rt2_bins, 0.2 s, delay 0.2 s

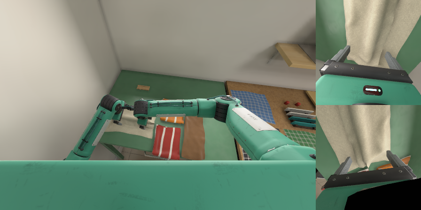R 488 77 831, 27 0 -96, 94 -19 27, 110. L 517 226 832, 26 0 -97, -95 19 -25, 110. Base. Head 0 55. Camera 127 1 1505, 57 0 -82, 0 -100 0

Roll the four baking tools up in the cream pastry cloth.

0 127 128 125 127 122 128 0 128 128 124 126 122 128 0 128 128 128 128 128
